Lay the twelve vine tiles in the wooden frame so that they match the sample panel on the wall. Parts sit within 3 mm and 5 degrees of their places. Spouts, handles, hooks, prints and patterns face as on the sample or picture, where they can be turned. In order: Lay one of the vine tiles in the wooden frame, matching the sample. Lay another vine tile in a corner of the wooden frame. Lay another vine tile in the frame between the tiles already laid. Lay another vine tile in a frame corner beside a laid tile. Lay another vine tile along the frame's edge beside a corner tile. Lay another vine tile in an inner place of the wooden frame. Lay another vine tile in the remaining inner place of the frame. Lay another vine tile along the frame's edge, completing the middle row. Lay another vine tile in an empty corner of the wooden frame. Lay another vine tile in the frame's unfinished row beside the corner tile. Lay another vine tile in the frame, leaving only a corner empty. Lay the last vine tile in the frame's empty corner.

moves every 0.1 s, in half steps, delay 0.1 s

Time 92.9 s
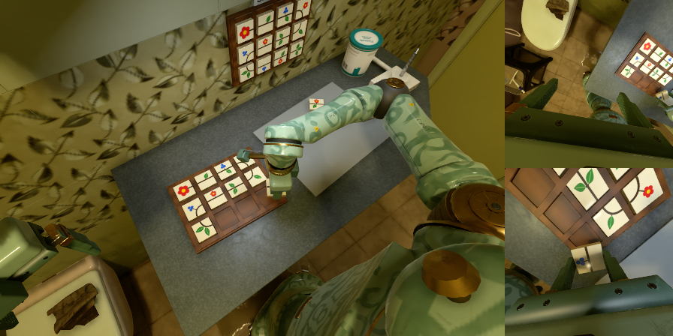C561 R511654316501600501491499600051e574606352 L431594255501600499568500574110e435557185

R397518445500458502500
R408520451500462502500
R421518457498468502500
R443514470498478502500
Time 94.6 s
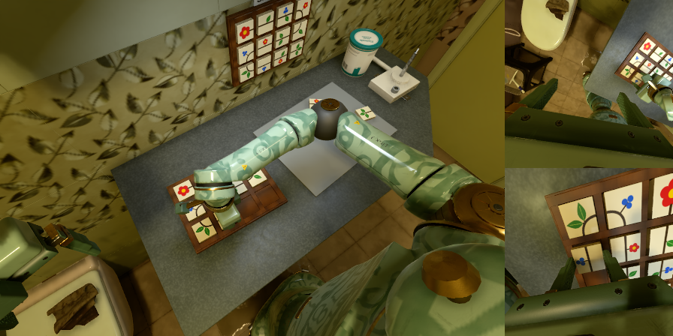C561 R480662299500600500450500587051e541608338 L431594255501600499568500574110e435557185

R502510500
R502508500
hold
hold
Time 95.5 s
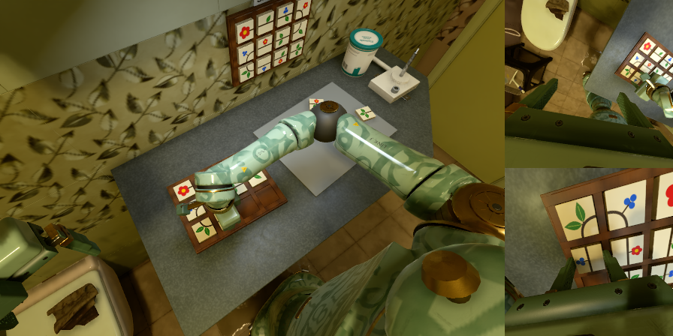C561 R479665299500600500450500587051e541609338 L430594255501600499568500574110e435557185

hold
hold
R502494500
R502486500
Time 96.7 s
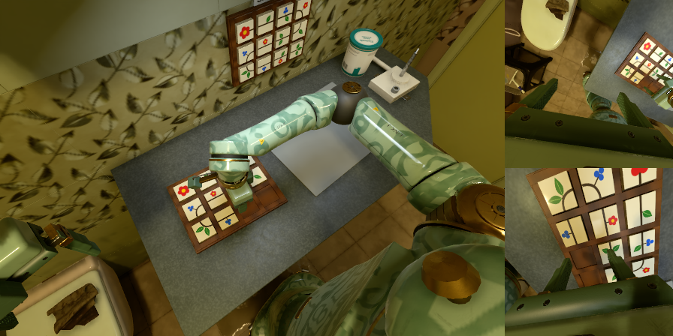C561 R489654312499600500456500590066e551602345 L430594255501600500568500574110e435557185

R568500591500516498500
R573500594500516498500e597498524
R573498594500516500500e593500516
R573498596502516500500
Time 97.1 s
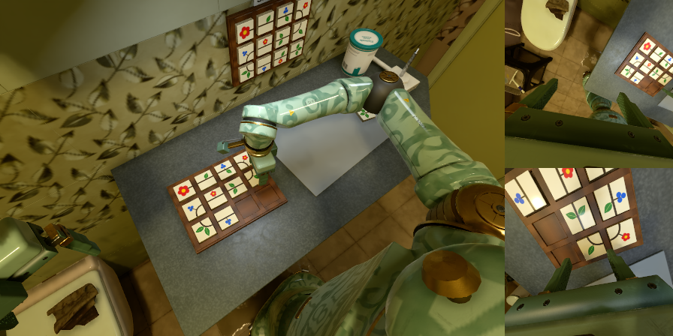C561 R504654332499600499467500594066e572601352 L431594255501600500568500574110e435557185

R571500597502516498500
R571500597500516498500
R571500597500516500500
R573498596502516500500
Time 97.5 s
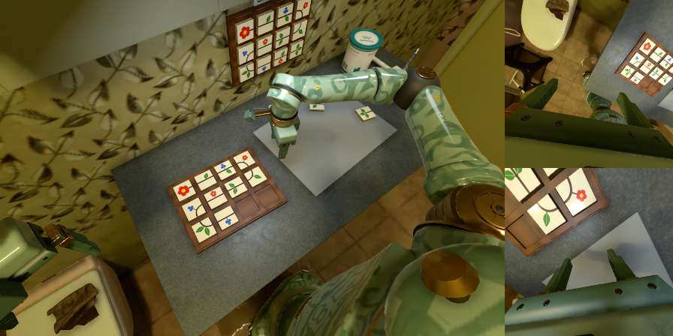C561 R519654354499600499479501598066e591599353 L430594255501600500568500574110e435557185

R573498596502516498500
R571500597502516498500
R569502595502514500500
R571506597502514500500
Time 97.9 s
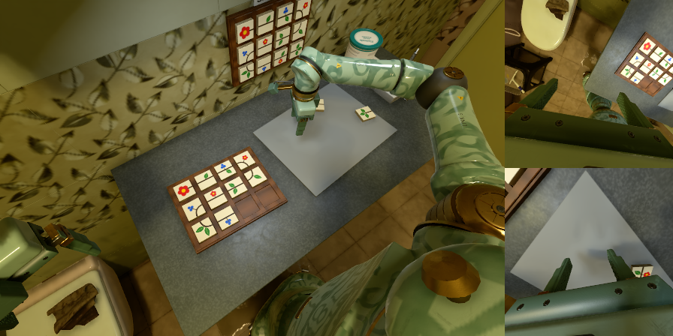C561 R535654375499600500491500600066e603598351 L431594255501600500568500574110e435557185

R568510591500516498500
R565516585500514498500
R555518573502512500500
R546518562502510500500
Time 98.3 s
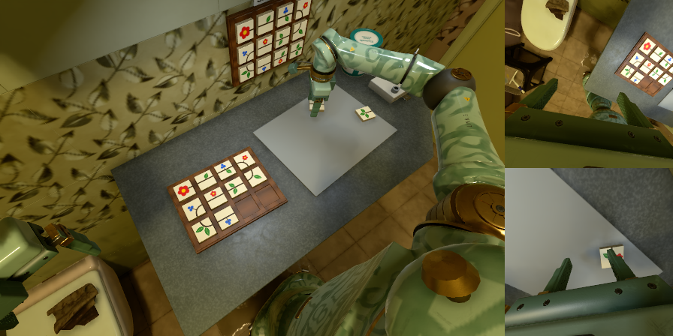C561 R549657395500600499502501600066e607598350 L431594255501600500568500574110e435557185

R533514548502508500500
R521512529
R508506513502502500500
hold
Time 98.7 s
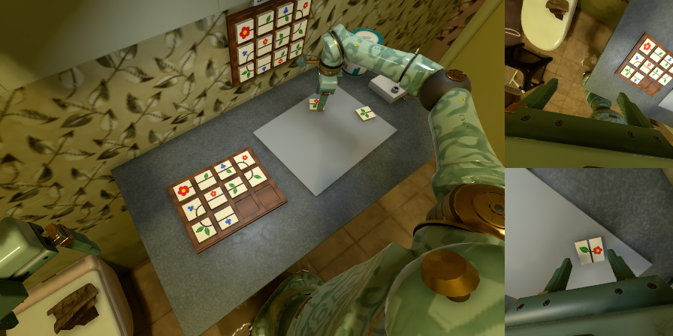C561 R556660404499600499507501600066e606599351 L431594255501600499568500574110e435557185

R500498500
hold
R500500500
R498504500
R494508501
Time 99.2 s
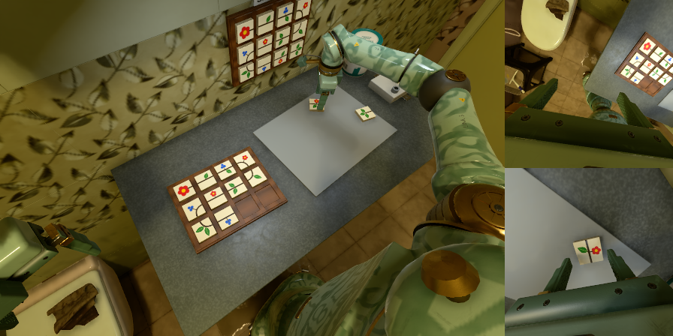C561 R556660405499600500507500600066e606599351 L431594255501600499568500574110e435557185

R492512501
R494516501
R498516500
R500516500
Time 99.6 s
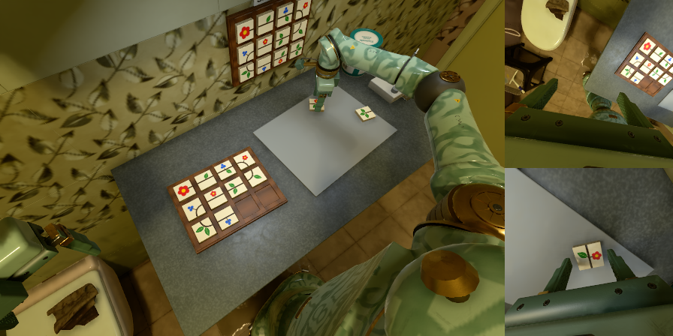C561 R555663405499600500507500600066e604600351 L431594255501600499568500574110e435557185

R502512500
R502508500500500500483
hold
R500502498
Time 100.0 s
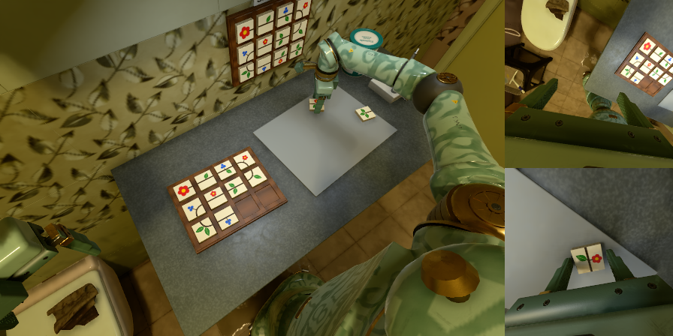C561 R555666405499600500507500600051e603601351 L431594255501600499568500574110e435557185

R500500498500500500497
hold
R500494500
R500486500
R499474496
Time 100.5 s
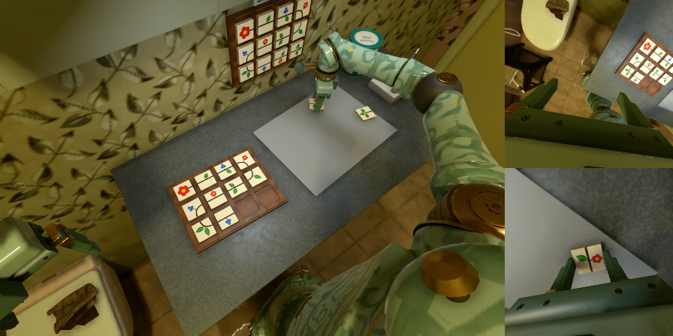C561 R554665405499600500507500600051e603601351 L431594255501600499568500574110e435557185

R497462492500504500500
R489458479500516500500
R476460461500530500500
R461466441502544500500
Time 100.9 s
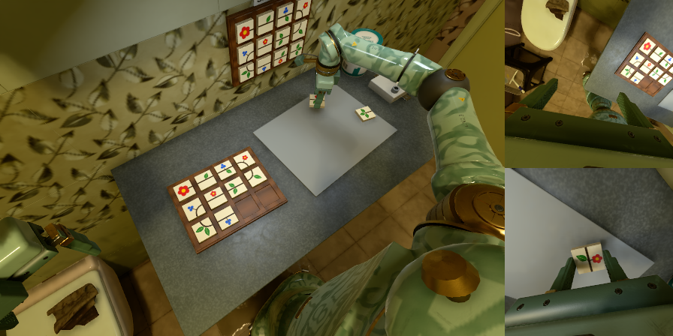C561 R553657402500600500516500599051e605599351 L431594255501600499568500574110e435557185

R450478421500558500500
R442488408500570502500
R436496398500576502500
R433500393500578502500
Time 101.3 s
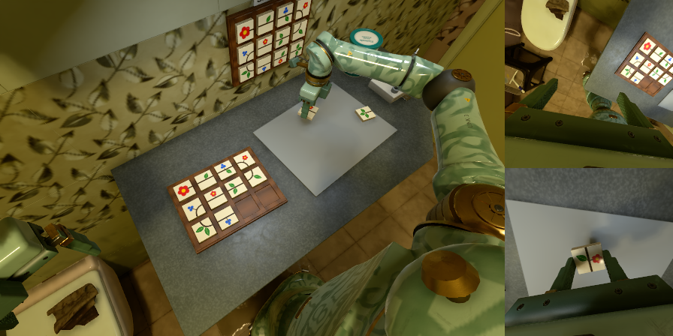C561 R542653384500600501558499581051e607598350 L431594255501600499568500574110e435557185

R429500389500582502500
R429500391498582502500
R431500391498580502500
R433500391498580500500
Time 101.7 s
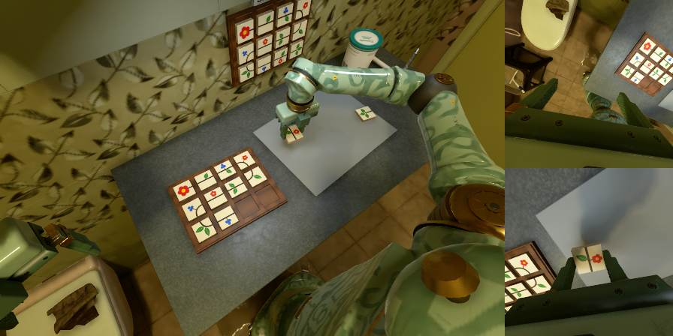C561 R527653360500600501595500532051e601602352 L431594255501600499568500574110e435557185

R432500393498580502500
R431502391500582502500
R433506393500582500500
R434510395498580502500e407528486
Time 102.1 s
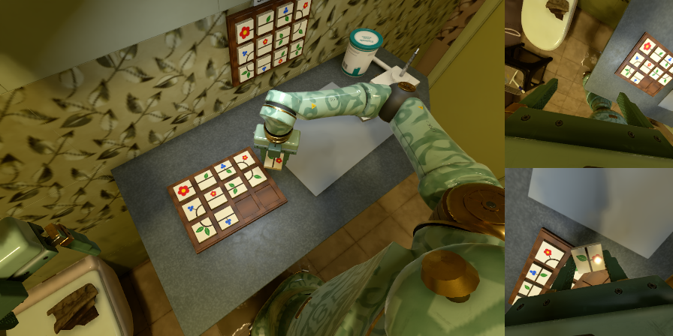C561 R512654336501600501596500472051e585609352 L431594255501600499568500574110e435557185

R436516396498578502500e410518481
R444518407498570502500e416508478
R452520420500560502500e428512476
R463516441500546502500
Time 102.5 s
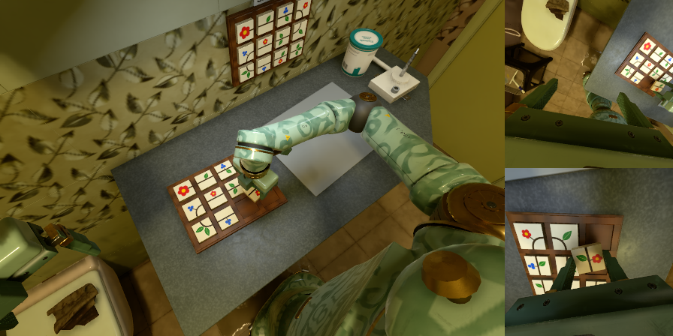C561 R499657315501600501567500426051e565613348 L430594255501600499568500574110e435557185

R476510463498530500500
R489506481498516500500
R497502492
hold
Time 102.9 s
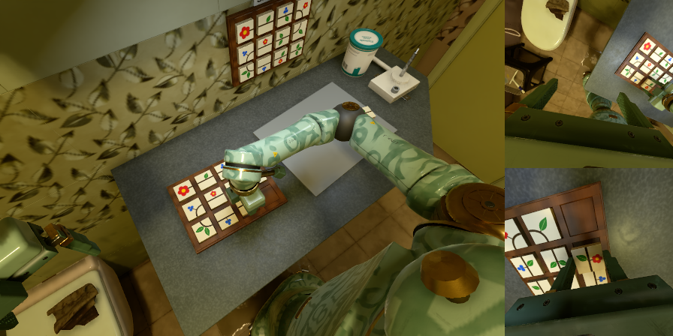C561 R494660308501600500550500414051e556616344 L431594255501600499568500574110e435557185

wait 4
R502498500
hold
hold
R502504502
R505510503
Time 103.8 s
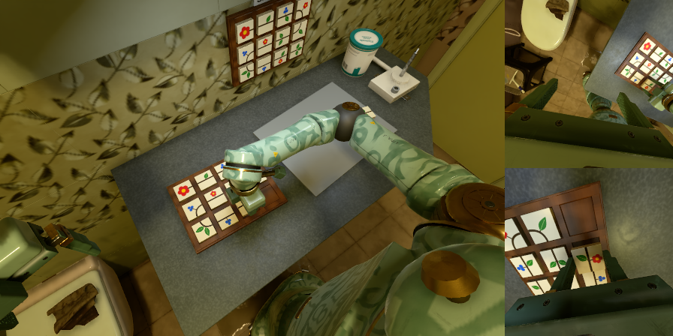C561 R494659308501600500551500414051e556616344 L431594255501600499568500574110e435557185

R504514501
R502516502
R502516500
R502514500
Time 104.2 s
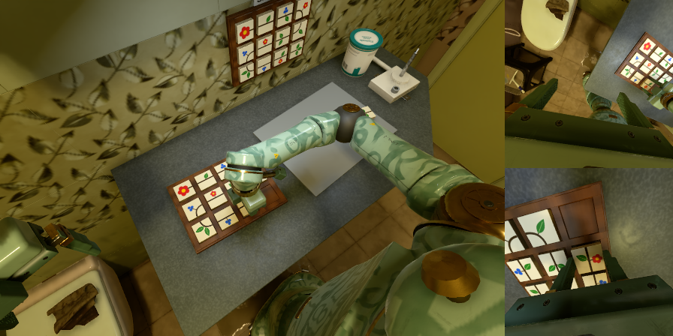C561 R495662308501600500551500414051e557618344 L431594255501600499568500574110e435557185

R502510500
R500508500
hold
hold
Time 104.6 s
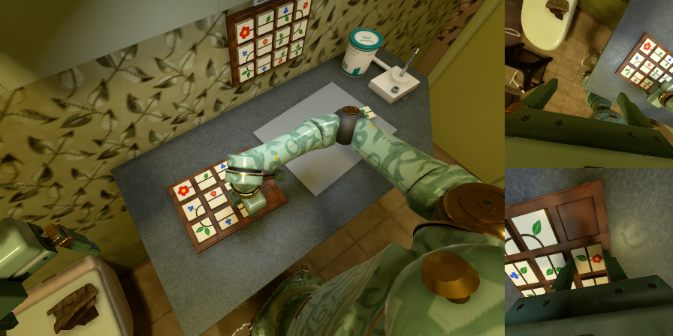C561 R495665308500600500551500414051e558620344 L431594255501600500568500574110e435557185

hold
R500500500500500500500
hold
hold
hold
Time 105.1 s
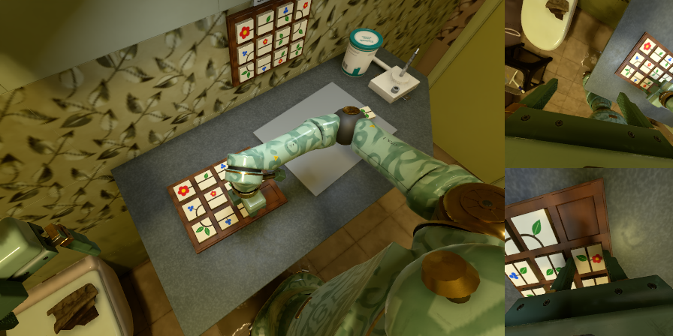C561 R495665308500600499551499414051e558620344 L431594255501600499568500574110e435557185

R500500500502500500503
hold
R502496500
R502490500
R502482500
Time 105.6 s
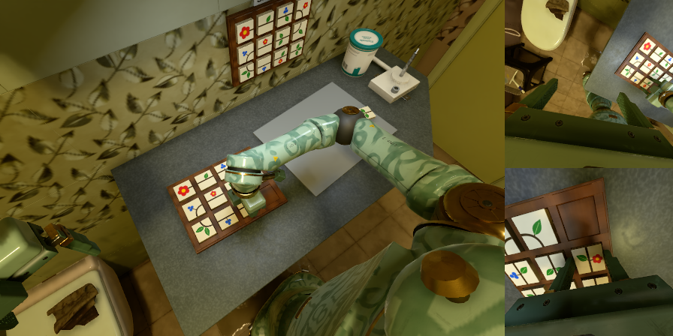C561 R495665308501600500551500414054e558619344 L430594255501600499568500574110e435557185

R504470501
R511462506
R525462519500502500500
R539466533500502500512
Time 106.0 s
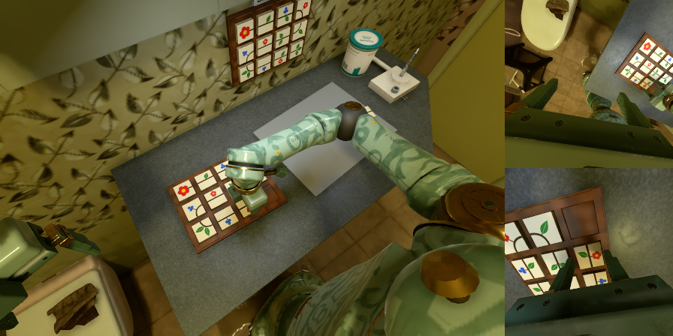C561 R496659309500600500551500414054e558616345 L430594255501600500568500574110e435557185

R555478546500502500500
R571490558500504500500
R583496567500504500500
R592498573500504498500
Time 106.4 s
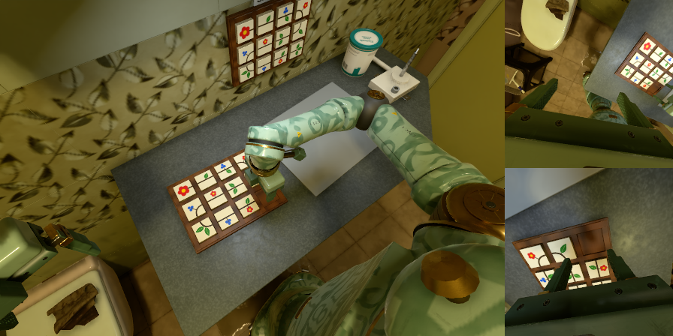C561 R507654319500600500549500413066e572612350 L430594255501600500568500574110e435557185

R596498577500504498500
R594500577500504498500
R597500579500504498500
R597498579502506500500
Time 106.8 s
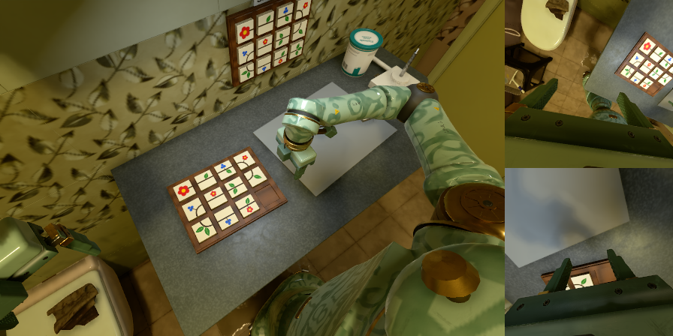C561 R528654336500600500546500411066e598608351 L431594255501600500568500574110e435557185

R596498577
R596498577500504498500
R597500579500504498500
R597500581502506498500
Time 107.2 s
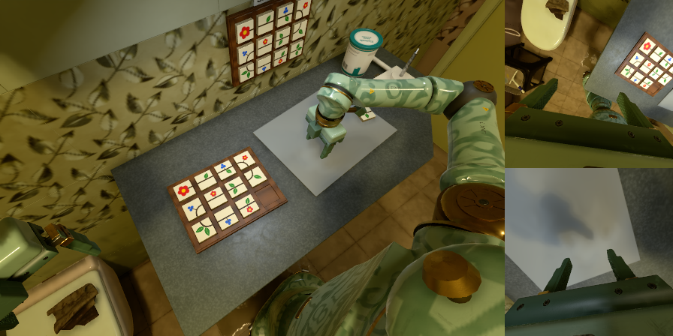C561 R549654353500600499543500410066e621601345 L431594255501600500568500574110e435557185

R599498578
R596500577500504500500
R594504577500506500500
R594508575
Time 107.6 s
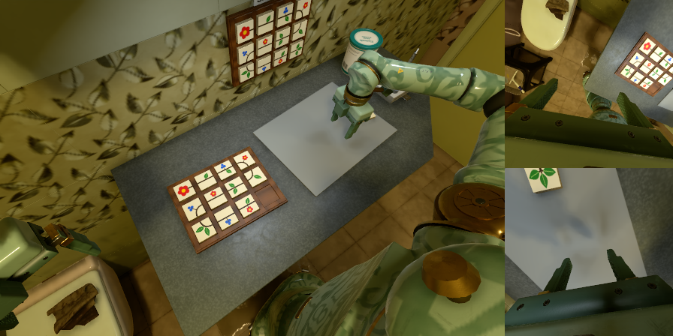C561 R570654371500600499540500408066e634593337 L431594255501600500568500574110e435557185

R589514570502504498500
R580516563502504498500
R567518555
R551516543502502500500
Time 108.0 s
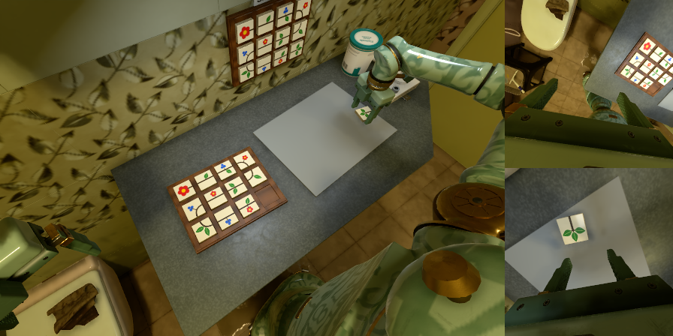C561 R589657387500600499537500407066e638591333 L431594255501600500568500574110e435557185

R534514527
R520508515500502498500
R507504507
hold
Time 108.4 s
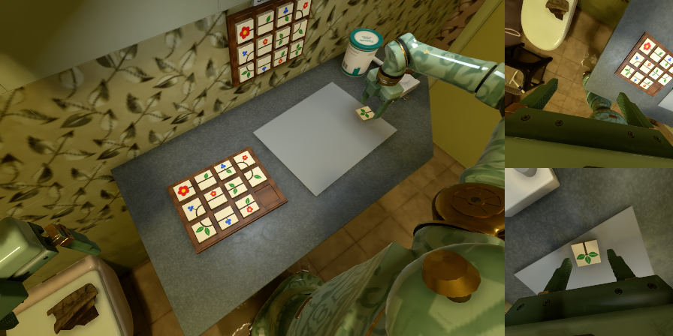C561 R598660394500600500536500407066e637591334 L431594255501600500568500574110e435557185

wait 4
R500498498
hold
hold
R498504502
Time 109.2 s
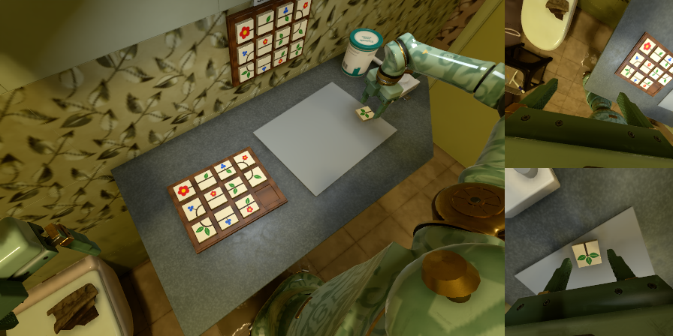C561 R598660394501600500536500407066e637591334 L431594255501600499568500574110e435557185

R496510503
R498516502
R500516502
R500516500
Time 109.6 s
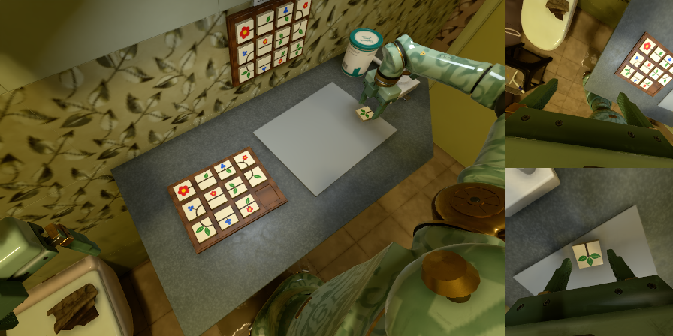C561 R597662394501600500536500407066e636592335 L431594255501600499568500574110e435557185

R500514498
R500512498
R500508498500500500483
R500504500
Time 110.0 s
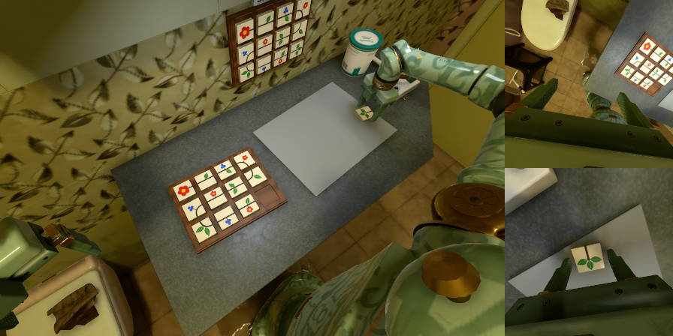C561 R597666394501600500536499407066e636593335 L431594255501600499568500574110e435557185

hold
R500500500500500500497
hold
R500492500
R500482500
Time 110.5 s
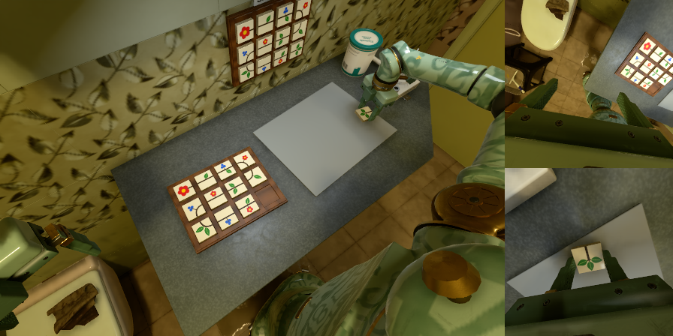C561 R597666394501600499535499407051e636593335 L431594255501600499568500574110e435557185

R500470498500498500500
R495460495500494500500
R486458486500484500500
R474462478500474500500
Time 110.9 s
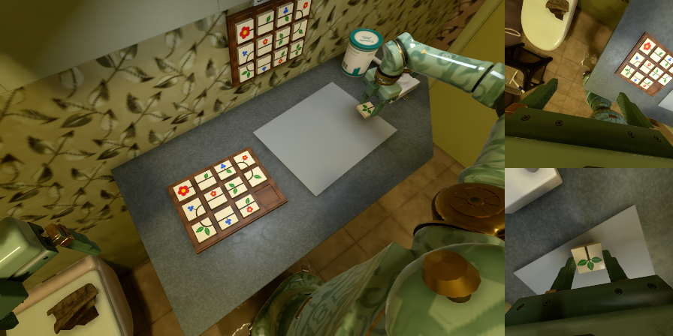C561 R596659394501600500539500408051e636592335 L431594255501600499568500574110e435557185

R460470465500460500500
R449480457500446500500
R440492448498436500500
R433498441498428500500
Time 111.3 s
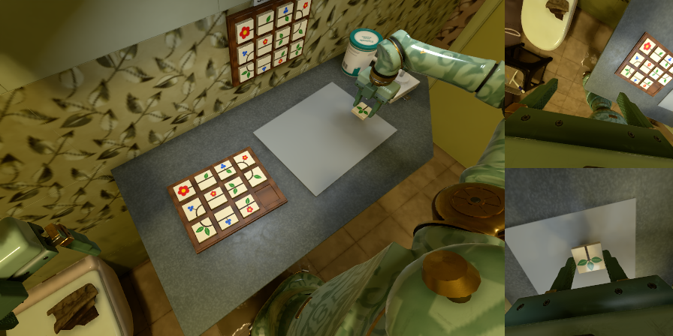C561 R587653386501600501568500427051e638590333 L431594255501600499568500574110e435557185

R428500436498424500500
R426500434498422500500
R425500432498418500500
R423500433498418500500
